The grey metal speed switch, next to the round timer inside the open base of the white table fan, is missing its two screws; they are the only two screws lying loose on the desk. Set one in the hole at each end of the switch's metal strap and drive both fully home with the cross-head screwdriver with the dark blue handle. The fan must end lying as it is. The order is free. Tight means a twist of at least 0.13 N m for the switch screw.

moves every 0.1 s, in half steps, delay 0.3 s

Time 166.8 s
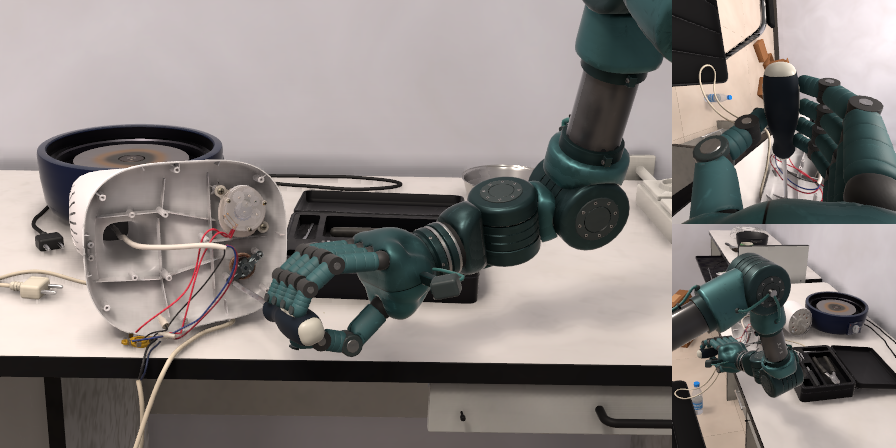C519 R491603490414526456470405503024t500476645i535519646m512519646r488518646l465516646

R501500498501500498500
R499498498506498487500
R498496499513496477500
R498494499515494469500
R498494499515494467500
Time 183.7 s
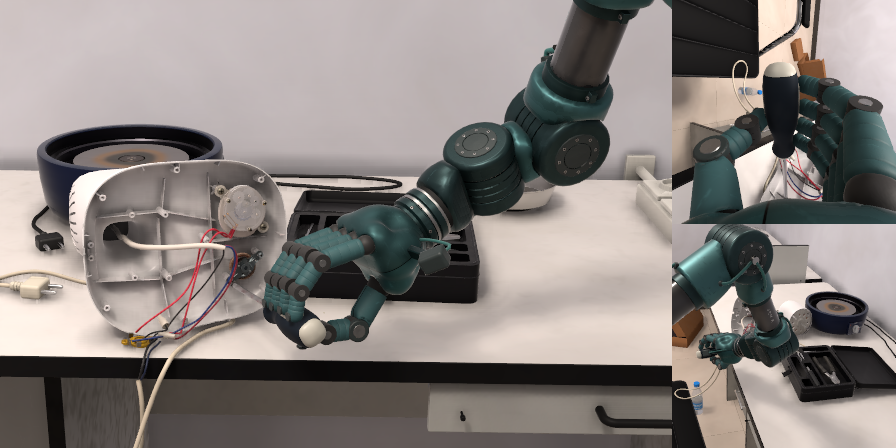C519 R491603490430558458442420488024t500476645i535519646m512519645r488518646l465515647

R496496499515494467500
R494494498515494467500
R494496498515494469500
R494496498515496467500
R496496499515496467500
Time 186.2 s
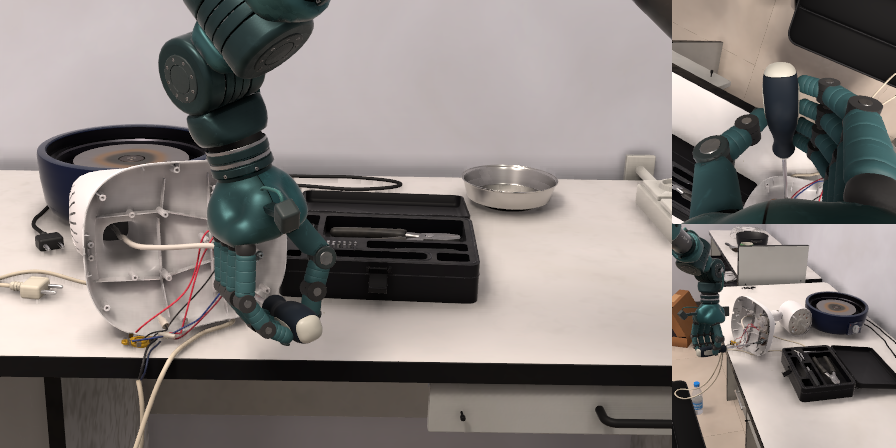C519 R488602489528596497413524457024t500476645i535519646m512519645r488518646l465515647

R499500502
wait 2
R499498502t500528488m500486495r500488495l500490496
hold
R501500502497502510500
R501500502493504519500
R503498505489504524500
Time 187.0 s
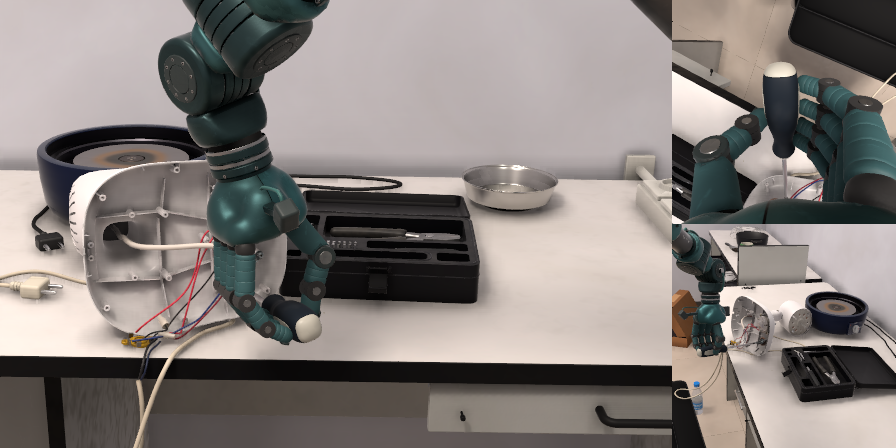C519 R488602489528596496413523457024t500476645i535519646m512519645r488518646l465515647

R503498503489504524500
R503496503489504524500
R503498503489504524500
R503498503489504524500
R503498503489504524500
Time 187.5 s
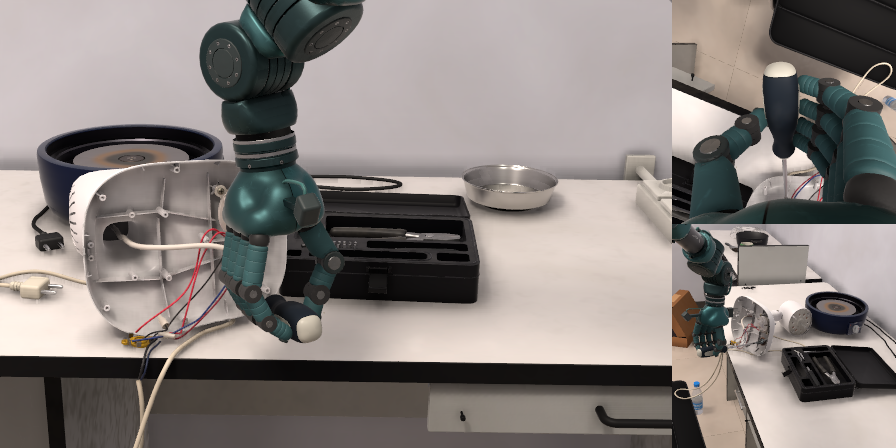C519 R489602490508599487409502459024t500476645i535519646m512519645r488518646l465515646

R503500503489504524500
R503500503489504524500
R503500503489504524500
R503500503489504526500
R503500503489504526500
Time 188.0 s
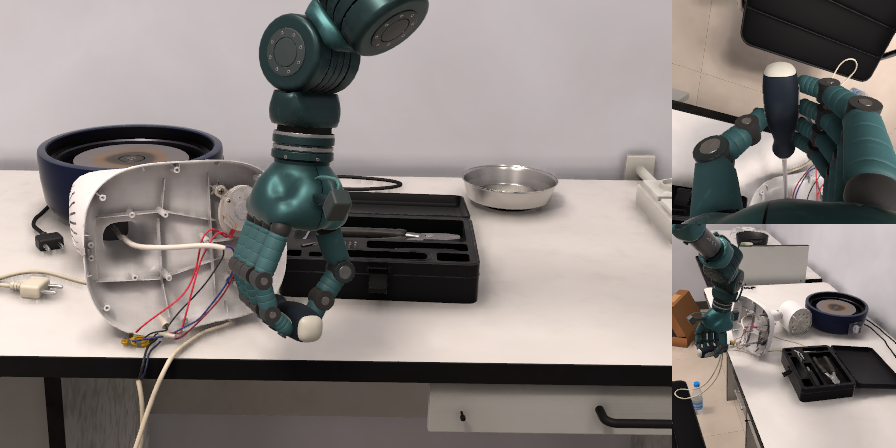C519 R489602490488597479409480463024t500476645i535519646m512519645r488518646l465515646

R503500503489504524500
R503500503489504524500
R501502502489504524500
R503502503489504524500
R503502503489504524500
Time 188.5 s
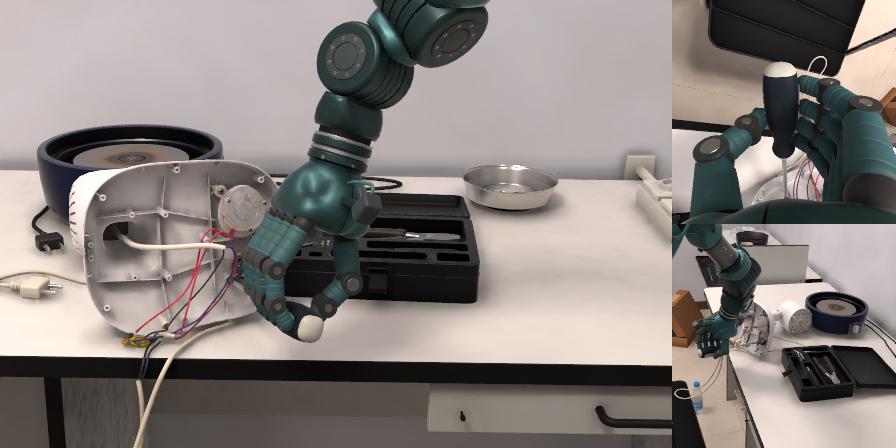C519 R490602490469591471414461468024t500476645i535519646m512519645r488518646l465515646

R503500503489504524500
R503502503489504524500
R503502503489504524500
R503502503489504524500
R501502502489504524500
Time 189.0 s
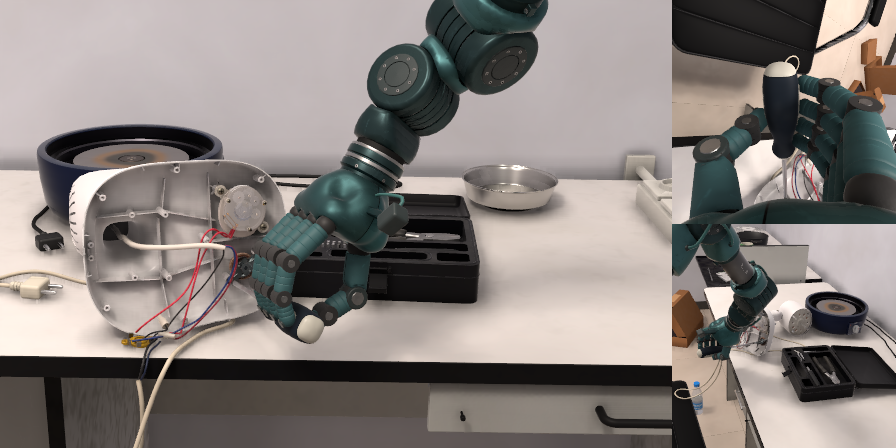C519 R490602490450579464423441475024t500476645i535519646m512519645r488518646l465515646

R501502502489504524500
R503504503490504522500
R503504503490504522500
R501504502489504524500
R503504503489504524500
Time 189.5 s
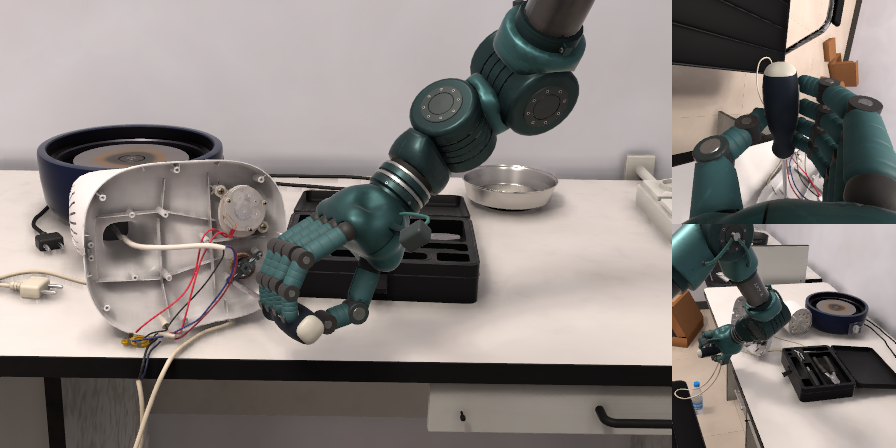C519 R491602490434564459437424484024t500476645i535519646m512519645r488518646l465515646

R501504502489504524500
R501504502489504524500
R501504502490504522500
R503504503490504522500i500489496m500487495r500489496
R501504502489504524500
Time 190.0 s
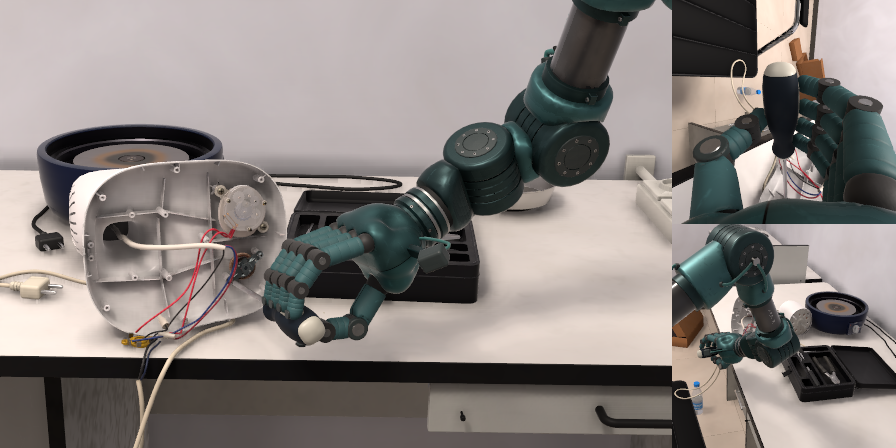C519 R491603490422544457453412494024t500476645i535519646m512519645r488518646l465515646

R501504502490504522500
R499502502494504515500
hold
hold
hold
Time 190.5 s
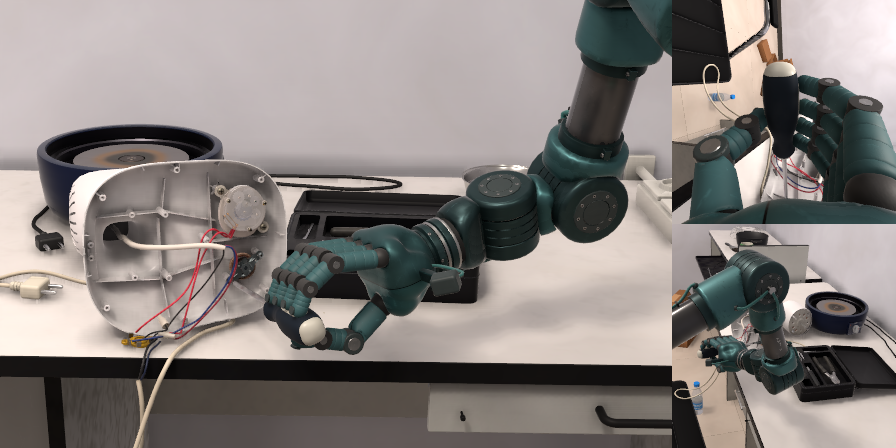C519 R491603490414526456470405502024t500476645i535519646m512519645r488518646l465515646

R500500500
R501500496
hold
R501500496501500498500
R499498498506498487500
R498496499511496476500
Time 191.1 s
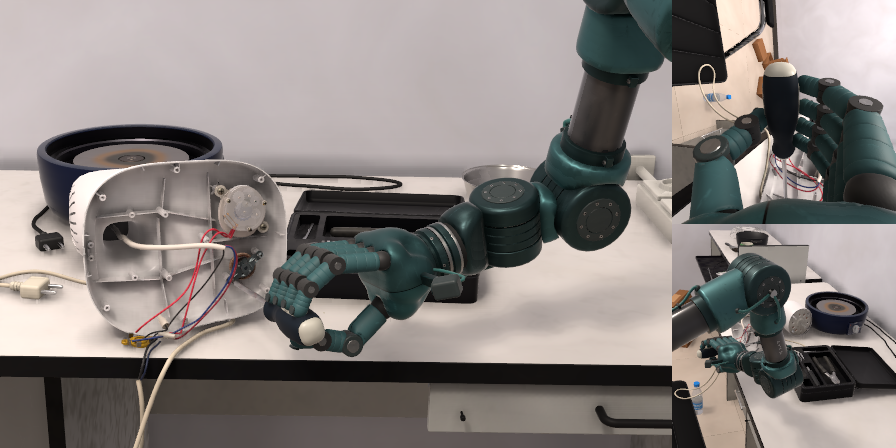C519 R491603490414526457470405503024t500476645i535519646m512519645r488518646l465515646

R498492499515494469500
R498494499515494467500
R496494499515494467500
R496494499515494467500
R496494499515494467500
